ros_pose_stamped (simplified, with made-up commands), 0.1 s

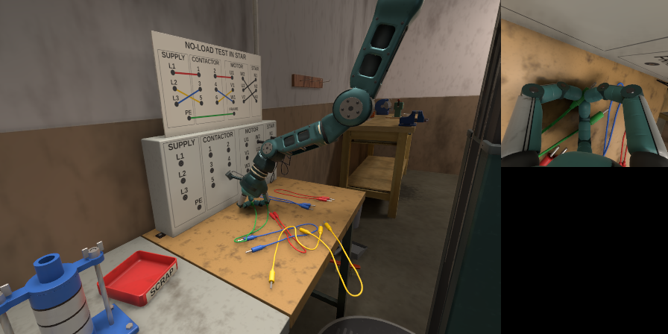R 517 0 10, 39 -37 -85, -28 -92 27, 8, tips 0 -14 136, 8 5 134, -13 7 136. Base. Camera 45 667 381, 55 -79 -27, -82 -57 -4
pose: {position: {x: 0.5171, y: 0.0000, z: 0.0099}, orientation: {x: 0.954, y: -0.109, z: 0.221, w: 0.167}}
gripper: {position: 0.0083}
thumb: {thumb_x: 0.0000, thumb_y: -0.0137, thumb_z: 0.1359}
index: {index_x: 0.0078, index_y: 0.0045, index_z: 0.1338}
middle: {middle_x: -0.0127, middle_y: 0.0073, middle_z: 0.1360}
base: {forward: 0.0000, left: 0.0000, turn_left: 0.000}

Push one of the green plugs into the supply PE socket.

pose: {position: {x: 0.5159, y: 0.0019, z: 0.0285}, orientation: {x: 0.954, y: -0.108, z: 0.223, w: 0.167}}
gripper: {position: 0.0000}
thumb: {thumb_x: 0.0000, thumb_y: -0.0108, thumb_z: 0.1339}
index: {index_x: 0.0090, index_y: 0.0056, index_z: 0.1358}
middle: {middle_x: -0.0087, middle_y: 0.0038, middle_z: 0.1320}
base: {forward: 0.0001, left: 0.0000, turn_left: 0.000}
